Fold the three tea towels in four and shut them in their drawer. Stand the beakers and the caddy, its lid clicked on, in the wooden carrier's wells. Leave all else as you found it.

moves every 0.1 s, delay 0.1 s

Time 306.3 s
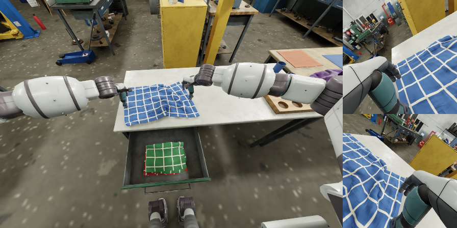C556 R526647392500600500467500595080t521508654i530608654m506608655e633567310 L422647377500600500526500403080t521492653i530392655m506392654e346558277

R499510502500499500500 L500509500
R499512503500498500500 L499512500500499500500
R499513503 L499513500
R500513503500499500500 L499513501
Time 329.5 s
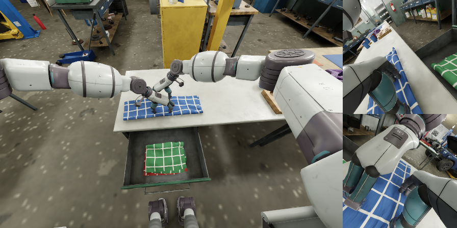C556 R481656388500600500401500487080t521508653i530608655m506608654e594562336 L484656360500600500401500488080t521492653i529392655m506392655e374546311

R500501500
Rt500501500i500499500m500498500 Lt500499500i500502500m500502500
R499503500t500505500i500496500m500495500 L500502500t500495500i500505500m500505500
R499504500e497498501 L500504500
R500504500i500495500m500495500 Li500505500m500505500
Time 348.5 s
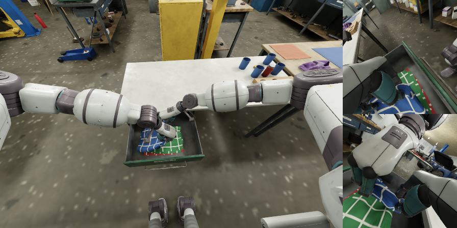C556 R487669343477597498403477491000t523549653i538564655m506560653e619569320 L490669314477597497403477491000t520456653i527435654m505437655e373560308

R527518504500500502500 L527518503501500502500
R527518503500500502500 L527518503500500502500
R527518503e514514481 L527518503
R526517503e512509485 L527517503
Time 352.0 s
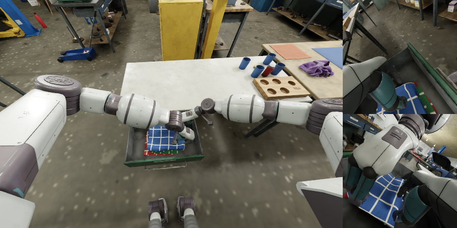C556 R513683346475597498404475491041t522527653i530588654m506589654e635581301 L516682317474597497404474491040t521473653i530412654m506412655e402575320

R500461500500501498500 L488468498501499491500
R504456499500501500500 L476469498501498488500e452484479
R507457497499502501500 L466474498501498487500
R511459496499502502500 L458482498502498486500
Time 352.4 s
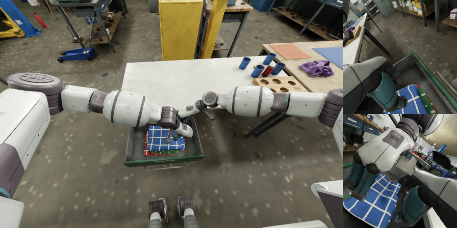C556 R514668346477597499403477492041t521527653i530588654m506589654e639570302 L512670317485599499402485490040t521473653i530412654m506412655e389569316

R513459499500503502500e519478485 L456487499502498485500
R514461502500508501500e518475485 L459494499501498487500
R513463506499513500500e518473485 L464498501501498490500
R513466511499516500500e516473486 L468501501501498492500
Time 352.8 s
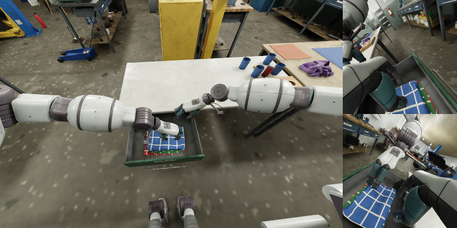C556 R519651346475597500403475498041t521527653i530588654m506589654e647561296 L496664316505600501401505487040t521473653i530412654m506412655e365565299

R514468515500517500500e514474487 L469501503501498493500
R514468519500517500500e512474488 L470501503500498493500
R514471519500516500500e509477490 L471501503500498493500
R512475518500515500500 L476501504501498493500
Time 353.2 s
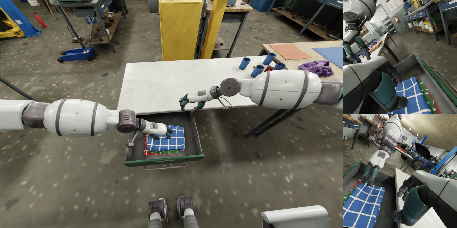C556 R524638352476597505405475521041t521527653i530588654m506589654e652550291 L484664317516599503403516484040t521473653i530412654m506412655e355558289

R510481515500514500500 L481502504501498494500
R509482513500513499500 L482501504501498495500e516453525
R511481514500514499500 L480500505501498496500e513461518
R512480515499516499500 L478501504500497496500e500480501
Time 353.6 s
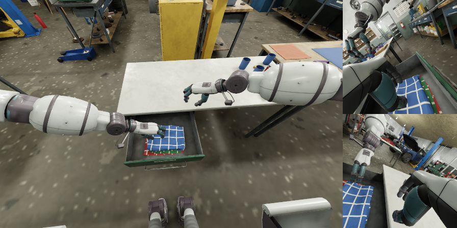C556 R529629358478597510411476539041t521527653i530588654m506589654e655544288 L476664319525597506405526481040t521473653i530412654m506412655e356542294

R510479514499517499500 L478502504500497496500e489498487
R509479515500517499500 L478503504501497497500e485504482
R510480515500517499500 L480502505501498497500e486506482
R511482515500517500500 L482503505501497496500e487506483
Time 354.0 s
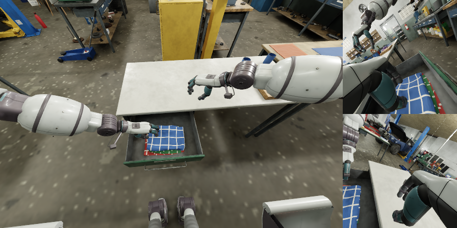C556 R533620365482597513422478559041t521527653i530588654m506589654e657542284 L467665321531595508408532478040t521473653i530412654m506412655e353538291

R511484516500517500500 L483504506501497496500e488508483
R509485515500517499500 L484504505501497496500e489508484
R507487513500516499500 L486503505501498496500e491508486
R506491511500513499500 L488503504501498497500e492508487
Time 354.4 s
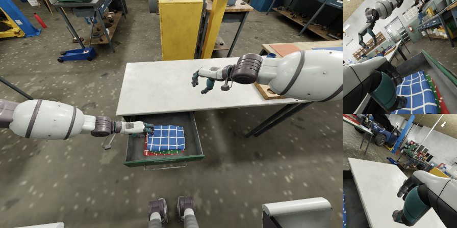C556 R538613371486598517438478576041t521527653i530588654m506589654e658542283 L460666323535593510411537475040t521473653i530412654m506412655e348541284

R505493509500510500500 L492502504501498498500e494507490
R504497505500506500500 L495502503e496506493
R502499502500503499500
hold
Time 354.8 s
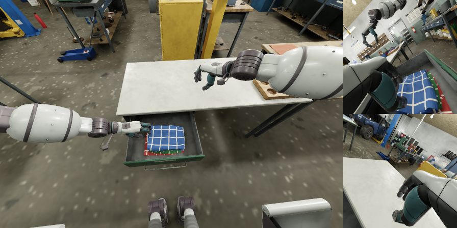C556 R540610375489598518450479584041t521527653i530588654m506589654e657543284 L457667324538591512413540473040t521473653i530412654m506412655e346543280

R499500500500500500500
hold
hold
L492496495500497499500t500497500i500502500m500503500e490504482
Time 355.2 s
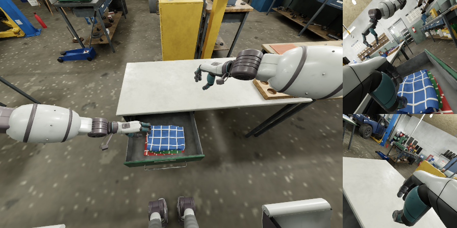C556 R540610375489598518451479584041t521527653i530588654m506589654e657543284 L456667325538592512413540473040t521473653i530412654m506412655e346544280

L481492490501494497500t500495500i500504500m500505500e479506462
L468487482502491496500t500495500i500504500e471505441
L461484477503489495500t500494499i500504499m500502499e469504427
L457483475503486495500t499500500i500501500m500501500e471508413
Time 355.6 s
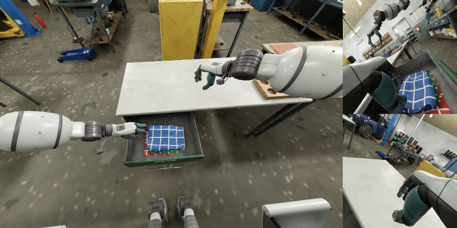C557 R540610375489598518451479584041t521527653i530588654m506589654e657543284 L450664321540590516416543467033t522469653i530415654m506416655e338545266

L459487473502486495500t500498500i500502500m500501500e476509409
L463490472502486495500t500501501i500499501m500500501
L467494471503486495500i500500501
L471498470504485494500t500501500
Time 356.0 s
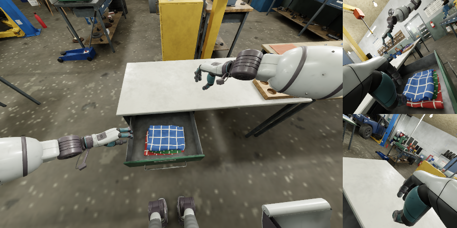C556 R540610375489598518451479584041t521527653i530588654m506589654e657543284 L433658311542587527427550454029t521466653i530417654m506417655e329548232

L474501470506485495500i500501500
L477504468507485495500m500500499
L478507467507485495500
L480509466507484495500
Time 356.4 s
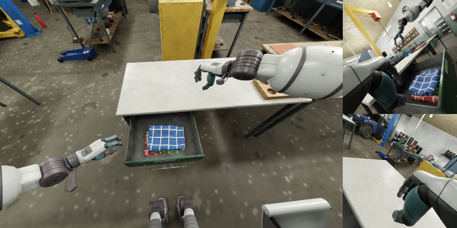C556 R540610375489598518451479584041t521527653i530588654m506589654e657543284 L422657299541581542442559444030t521467653i530417655m506417655e328546212

L482510466507484495500
L484512466507485496500
L486513466507485496500
L489514465507485495500e502520512
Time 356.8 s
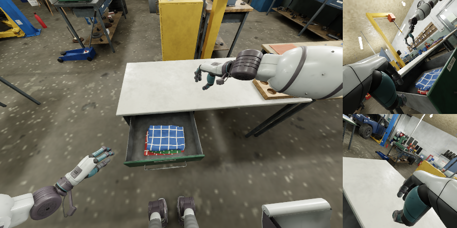C556 R540610375489598518451479584041t521527653i530588654m506589654e657543284 L414661286535574558459568439030t521467653i530417655m506417654e328546208

L491515465507485495500
L493517461508483495500
L494519456509481495500
L497520460510484496500
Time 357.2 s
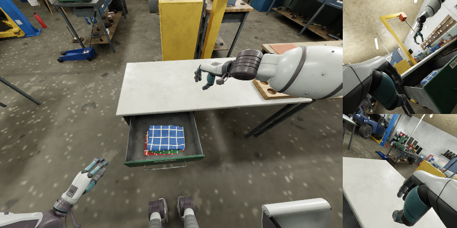C556 R540610375489598518451479584041t521527653i530588654m506589654e657543284 L409665274526566571475575439030t521467653i530417655m506417654e328554213

L500521466512487497500e515559524
L502526465513488498500e522568522
L503530465513488499500e527571515
L503527470511490499500e527560506
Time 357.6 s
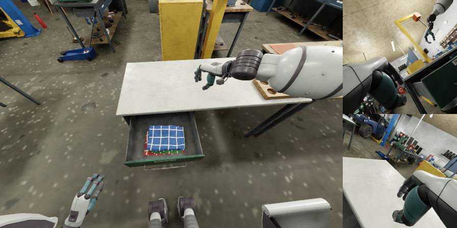C556 R540610375489598518451479584041t521527653i530588654m506589654e657543284 L407673258513553584491585448030t521467653i530417655m506417654e334577221

L504522478508493499500e521543494
L504517485506494499500e514527479
L503516486505495500500e511521466
L502515485505495500500e511517461
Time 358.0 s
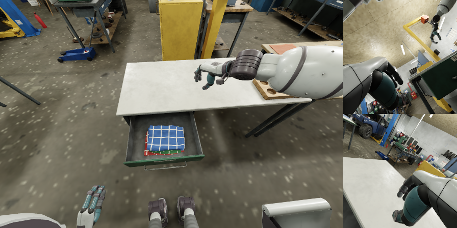C556 R540611375489598518451479584041t521527653i530588654m506589654e657543284 L407683249503541591497591459030t521467653i530417655m506417654e343596219

L502516485505495500500e513517459
L502517485505495499500e516518458
L502518484505495499500e518518457
L502517484505495500500e520517458
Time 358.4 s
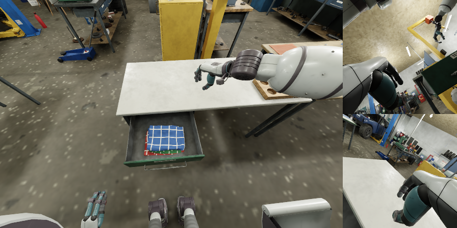C556 R540611375489598518451479584041t521527653i530588654m506589654e657543284 L407689243497534594500594466030t521467653i530417655m506417654e348604203

L502516485504495500500e521515462
L501512488504496500500e517511470
Le510506484
L500503498
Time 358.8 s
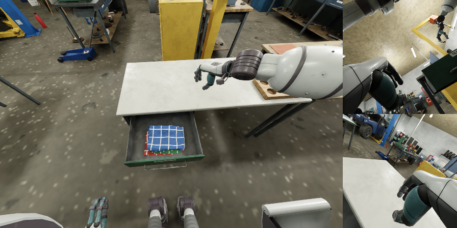C556 R540610375489598518451479584041t521527653i530588654m506589654e657543284 L408695237491528596502596473030t521467653i530417655m506417654e356610187

hold
hold
hold
B501498500
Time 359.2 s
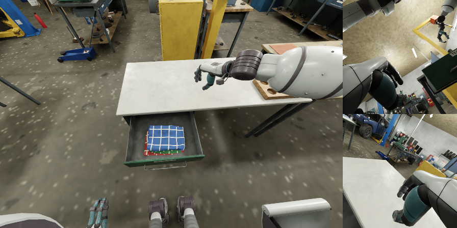C556 R540611375489598518451479584041t521527653i530588654m506589654e657543284 L408695236491527596503596473030t521467653i530417655m506417654e357611186

B501494500
B502490500
B503486500
B504483500
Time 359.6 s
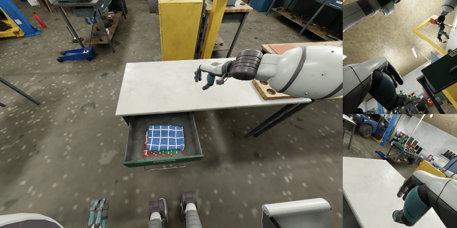C556 R540610375490598518451479584041t521527653i530588654m506589654e658543284 L408695237491527596503596473030t521467653i530417655m506417654e358611186

B505480500
B506477500
B506473500
B507470500
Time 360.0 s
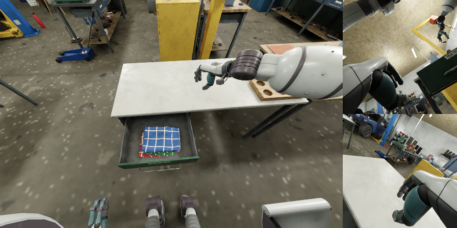C556 R540610375489598518451479584041t521527653i530588654m506589654e657543284 L408695237491527596503596473030t521467653i530417655m506417654e357611186

B507468500
L501499500 B508466499
B508464499
B509463500
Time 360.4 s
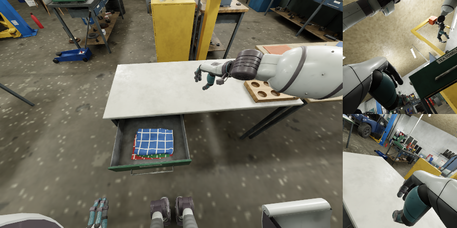C556 R540610375489598518451479584041t521527653i530588654m506589654e657543284 L408695236491527596502596473030t521467653i530417655m506417654e357611186

B509461500
B509460500
B510459500
B510458500
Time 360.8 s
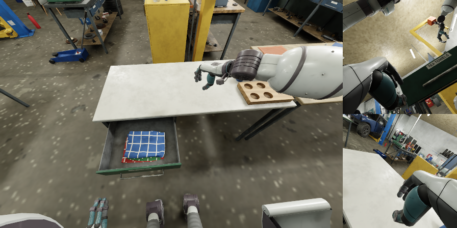C556 R540610375489598518451479584041t521527653i530588654m506589654e657543284 L408695236491527596503596473030t521467653i530417655m506417654e357610186

B510458500
B509458500
B509459500
B509460500
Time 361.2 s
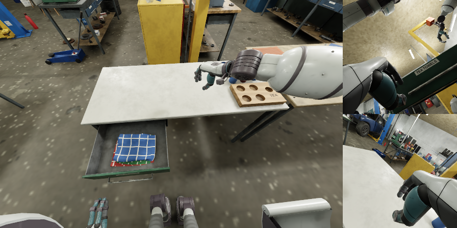C556 R540611375489598518451479584041t521527653i530588654m506589654e657543284 L408695236491527596502596473030t521467653i530417655m506417654e357610186

B510461499
B509463500
B508465500
B508467500
